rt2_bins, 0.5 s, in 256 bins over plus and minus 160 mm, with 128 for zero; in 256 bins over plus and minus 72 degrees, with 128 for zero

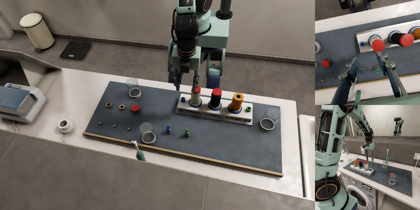R 485 5 190, 0 0 -100, -2 100 0, 52. Base. Camera 1085 81 914, -55 -19 -81, -20 97 -9

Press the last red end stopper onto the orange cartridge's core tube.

0 141 38 116 128 127 127 158 128 128 128
